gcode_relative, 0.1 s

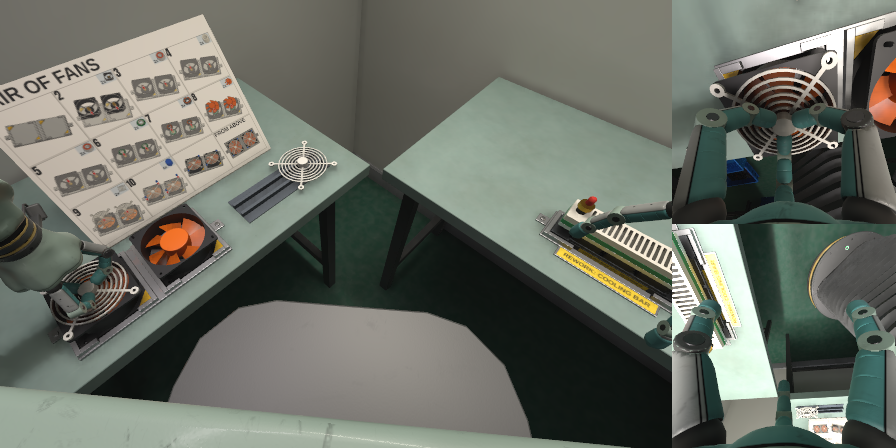R 297 -355 195, 0 0 -100, -24 97 0, 142, tips 0 -82 147, 71 41 147, -71 41 147. L 273 434 48, -1 1 -100, 91 -41 -1, 20, tips 0 18 131, 16 -9 132, -15 -8 132. Base. Camera 95 6 542, 57 5 -82, 8 -100 0

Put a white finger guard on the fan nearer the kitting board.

T2 G91 G1 X0.0 Y0.0 Z0.0 A0.0 B0.0 C0.0 S4.7
